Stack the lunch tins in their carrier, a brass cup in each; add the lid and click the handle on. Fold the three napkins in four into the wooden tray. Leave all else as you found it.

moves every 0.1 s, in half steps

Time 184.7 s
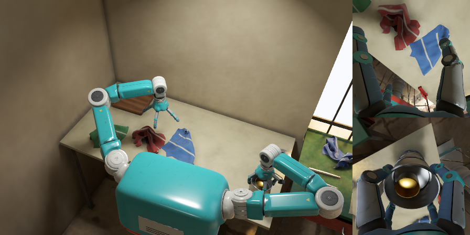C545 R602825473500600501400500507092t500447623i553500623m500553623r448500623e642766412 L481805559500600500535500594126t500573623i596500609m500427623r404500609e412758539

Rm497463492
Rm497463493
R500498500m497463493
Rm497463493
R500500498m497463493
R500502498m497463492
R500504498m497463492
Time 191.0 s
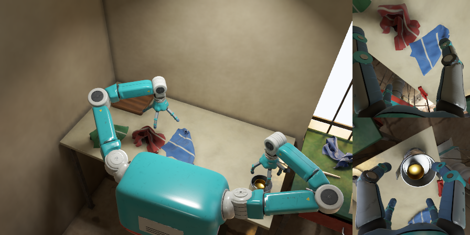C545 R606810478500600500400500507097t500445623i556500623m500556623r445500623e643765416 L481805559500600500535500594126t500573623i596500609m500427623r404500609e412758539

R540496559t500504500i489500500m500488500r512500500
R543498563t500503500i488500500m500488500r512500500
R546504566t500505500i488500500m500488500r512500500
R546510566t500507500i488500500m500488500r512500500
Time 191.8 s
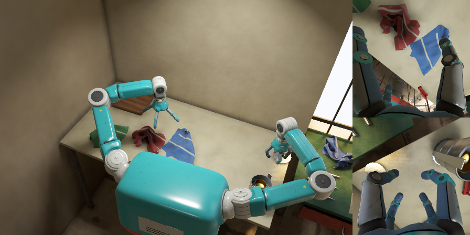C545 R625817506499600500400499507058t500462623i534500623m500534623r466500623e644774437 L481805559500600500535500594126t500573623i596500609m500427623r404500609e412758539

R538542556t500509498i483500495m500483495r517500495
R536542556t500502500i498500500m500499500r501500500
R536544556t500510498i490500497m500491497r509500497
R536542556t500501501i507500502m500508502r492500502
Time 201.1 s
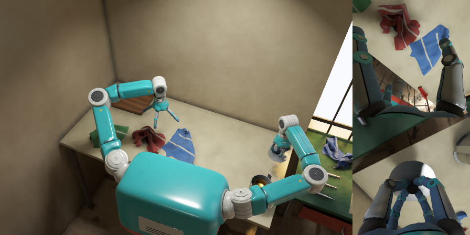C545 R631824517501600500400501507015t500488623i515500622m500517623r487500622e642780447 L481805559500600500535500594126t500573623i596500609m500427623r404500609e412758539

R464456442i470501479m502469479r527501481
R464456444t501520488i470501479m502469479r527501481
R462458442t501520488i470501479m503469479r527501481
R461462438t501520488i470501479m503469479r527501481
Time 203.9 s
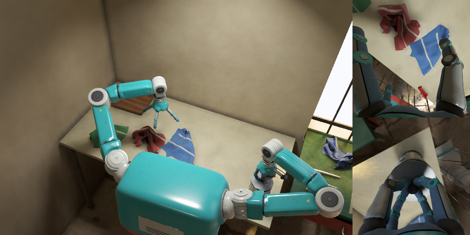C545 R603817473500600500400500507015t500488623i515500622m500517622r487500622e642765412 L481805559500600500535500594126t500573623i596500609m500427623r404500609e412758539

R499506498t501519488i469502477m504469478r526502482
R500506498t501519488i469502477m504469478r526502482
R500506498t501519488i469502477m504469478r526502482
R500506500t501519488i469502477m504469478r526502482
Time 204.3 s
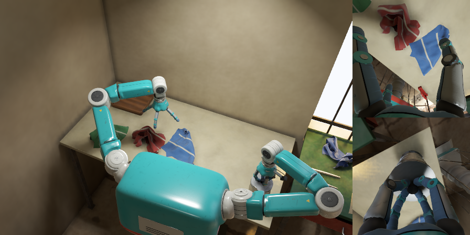C545 R603819473500600500400500507015t500488623i515500622m500517622r487500622e642766412 L481805559500600500535500594126t500573623i596500609m500427623r404500609e412758539

R498504500t501519488i469502477m504469478r526502482
R499504498t501519488i469502477m504469478r526502482
R499506498t501519488i469502477m504469478r526502482
R500506498t501519488i468502477m504469478r525502482
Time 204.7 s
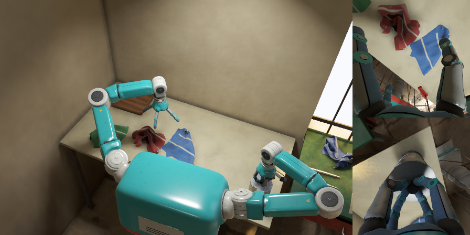C545 R602821473500600500400500507015t500488623i515500622m500517622r487500622e642766412 L481805559500600500535500594126t500573623i596500609m500427623r404500609e412758539

R500506500t501519488i468502477m504468478r525502482
R500498498t501519488i469502478m504469479r525502482
R500496498t501519488i470502478m504469479r525502482
Rt501519488i469502477m504469478r525502482
Rt501519488i469502477m504469478r525502482
Rt501519488i469502477m504469478r525502482
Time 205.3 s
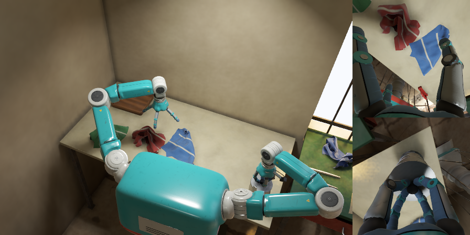C545 R603821473500600500400500507015t500488623i515500622m500517622r487500622e642766412 L481805559500600500535500594126t500573623i596500609m500427623r404500609e412758539

Rt501519488i469502477m504469478r525502482
Rt501519488i469502477m504469478r525502482
R498500500t501519488i469502477m504469478r525502482
R500504500t501519488i469502477m504469478r525502483
R500508498t501519488i470502478m504469479r525502483
R500508498t501519488i470502478m504469479r525502483
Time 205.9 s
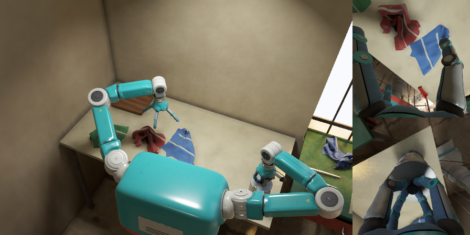C545 R603821473500600500400500507015t500488623i515500622m500517622r487500622e642766412 L481804559500600500535500594126t500573623i596500609m500427623r404500609e412758539

Rt501519489i470502479m504469479r525502483
Rt501519489i470502479m504469479r525503483
R500506498t501519489i470502479m504469479r525503483
Rt501519488i470502479m504469479r525503483
Rt501519488i470502479m504469479r525503483
Rt501519488i470502479m504469479r525503483
Rt501519489i470502479m504469479r525503483
Rt501519489i470502479m504469479r525503483
Rt501519488i470503478m504469478r525503483
Rt501519488i470503478m505469478r525503483
Rt501519488i470503478m505469478r525503483
Rt501519488i470503478m505469478r525503483
Rt501519488i470503478m505469478r525503483
Rt501519489i470503479m505469479r525503484
Rt501519489i470503479m505469479r525503484
Rt501519489i470503479m505469479r525503484
Rt501519488i470503478m505469478r525503483
R500510498t501519488i470503478m505469478r525503483
R500514498t501519488i470503478m505469478r525503483
R500518498t501518489i470503479m505469479r524503484
R500518498t500521486i471500480m500470480r527500480
R500520498
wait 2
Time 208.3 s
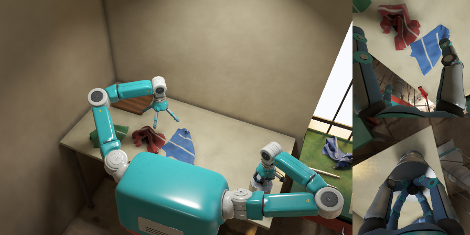C545 R603822473501600500400501507015t500488622i515500622m500517622r487500621e642767412 L481805559500600500535500594126t500573623i596500609m500427623r404500609e412758539

hold
R500520498500500502500
hold
hold
R500520498
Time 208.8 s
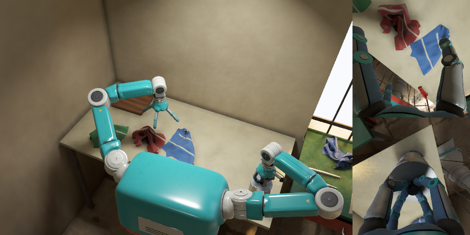C545 R603822473500600501400500507014t500489622i516500622m500517622r488500621e642766412 L481804559500600500535500594126t500573623i596500609m500427623r404500609e412758539

hold
R499520496
hold
hold
R500522498
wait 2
R501518496
R501516496
R499512498498500501500
R499508498
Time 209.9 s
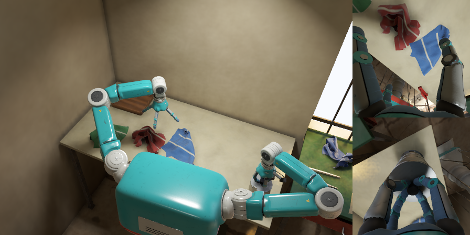C545 R603822473500600500400500507014t500489622i516500622m500517622r488500621e642767412 L481805559500600500535500594126t500573623i596500609m500427623r404500609e412758539

R500506498498500501500
hold
hold
R500498500500500500500
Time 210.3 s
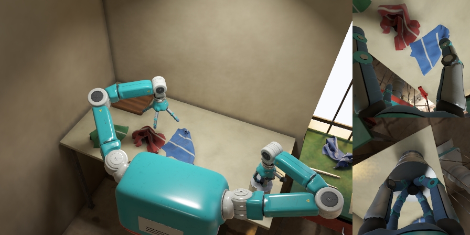C545 R603822473500600500400500507015t500489622i516500622m500517622r488500621e642767412 L481804559500600500535500594126t500573623i596500609m500427623r404500609e412758539

hold
hold
hold
R500498498
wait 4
R499500498t500511494i483500492m500483492r514500492
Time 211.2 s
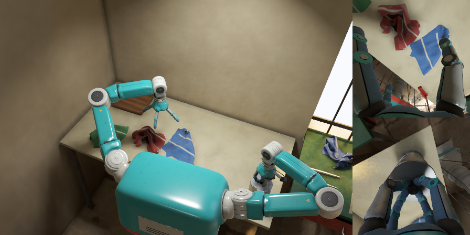C545 R603821473500600500400500507015t500489622i516500622m500517622r488500621e642767412 L481804559500600500535500594126t500573623i596500609m500427623r404500609e412758539

R499506498t500499500i499500500m500499500r501500500
R499508496498500500500t500499500i501500500m500501500r499500500
Rt500498500i502500500m500502500r498500500
Rt500497500i503500500m500504500r497500500
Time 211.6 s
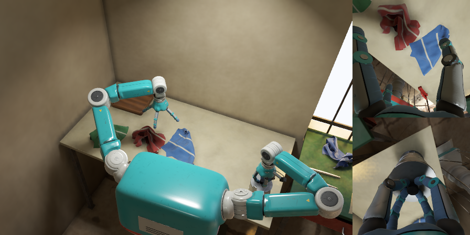C545 R603822473500600499400500507018t500487623i518500623m500518622r485500622e643767412 L481805559500600500535500594126t500573623i596500609m500427623r404500609e412758539

Rt500489500i508500500m500509500r492500500
Rt500482500i516500500m500516501r486500501
Rt500480500i518500500m500517501r486500501
Rt500484501i516500501m500516502r487500502
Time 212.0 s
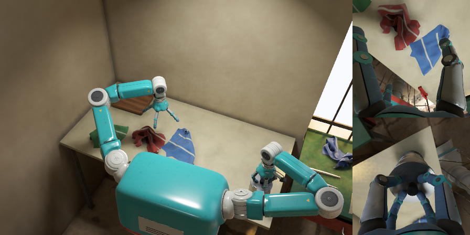C545 R603822473500600499400500507042t500472622i528500622m500527622r477500622e643767412 L481804559500600500535500594126t500573623i596500609m500427623r404500609e412758539

Rt500490501i511500501m500514502r488500502
Rt500500501i498500500m500500501r500500501
Rt500513497i482500496m500484496r514500496
Rt500523493i470500489m500472490r526500489
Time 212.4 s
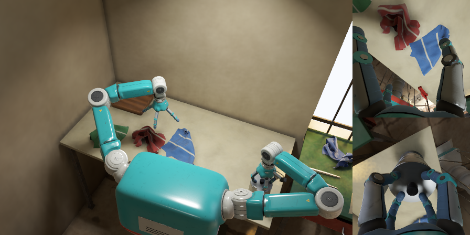C545 R603822473500600499400500507049t500467623i531500622m500530622r475500622e643767412 L481804559500600500535500594126t500573623i596500609m500427623r404500609e412758539

Rt500523491i469500486m500470486r528500485
Rt500495503i508500504m500509504r487500504
Ri515500507m500517507r480500507
Rt500485507i517500507m500519507r478500507
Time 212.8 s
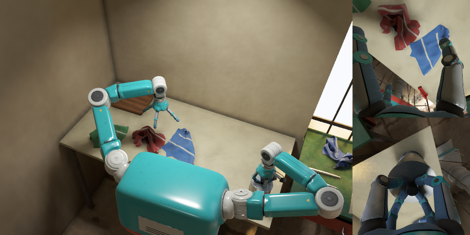C545 R603822473500600499400500507030t500477621i522500621m500521620r479500620e643767412 L481804559500600500535500594126t500573623i596500609m500427623r404500609e412758539

Rt500489503i514500504m500516504r483500504
Rt500493502i511500503m500513503r487500503
Ri509500502m500511502
hold
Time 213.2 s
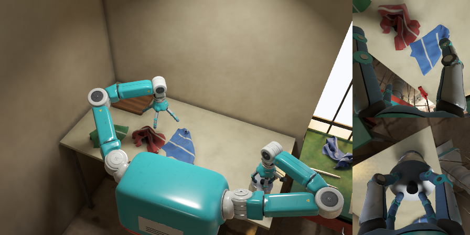C545 R603822473500600499400500507051t500467624i531500624m500532623r468500623e643767412 L481804559500600500535500594126t500573623i596500609m500427623r404500609e412758539

Rt500500499i506500501
Rt500501499m500506501r494500501
Rt500503499i504500500m500504501r495500501
Rt500503499i503500500r496500501
Rt500497500i509500500m500510501r490500501
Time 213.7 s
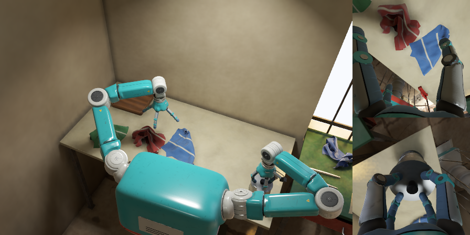C545 R603822473499600500400499507051t500469623i534500624m500533624r467500623e642767412 L481805559500600500535500594126t500573623i596500609m500427623r404500609e412758539

R500504498t500487500i518500499m500520500r480500500
R499498498t500479500i529500497m500531498r468500498
R498488500t500479500i526500497m500535495r464500495
R498478500i511500499m500523496r471500494
